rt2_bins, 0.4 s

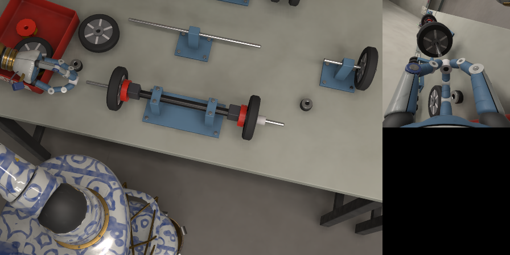R 414 105 80, -4 -96 -29, 2 29 -96, 17, tips 0 -17 146, 14 8 146, -15 8 146. Base. Camera -40 -314 1293, 30 6 -95, 19 -98 0

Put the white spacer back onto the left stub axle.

0 128 118 131 86 129 128 251 128 128 128 128 128 128 128 128 128 128 128 128
